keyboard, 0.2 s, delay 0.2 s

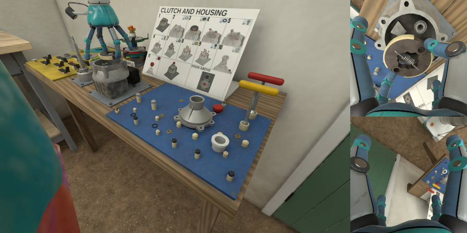R 394 -212 -61, 0 100 0, -68 0 73, 126, tips 0 -73 123, 72 0 123, 0 72 123, -72 0 123. L -211 138 529, -1 100 1, -72 -1 70, 64, tips 0 38 123, 76 0 121, 0 -39 123, -76 0 121. Base. Head 47 37. Camera 1090, 0 61 79, 100 0 0

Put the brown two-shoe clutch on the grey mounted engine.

L> a3 f1 q1 x15
